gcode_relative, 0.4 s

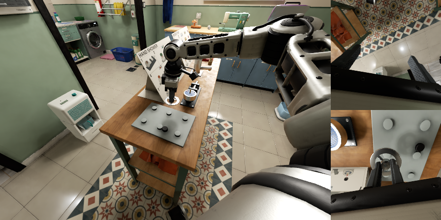R 496 -267 117, 2 -1 -100, -79 62 -2, 20. L 322 292 277, 0 0 -100, 0 100 0, 110. Base. Head -27 43. Camera 114 -38 453, 65 -33 -68, -45 -89 0

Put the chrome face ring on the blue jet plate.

T1 G91 G1 X30.8 Y-95.0 Z0.9 A0.5 B1.1 C10.5 S14.9
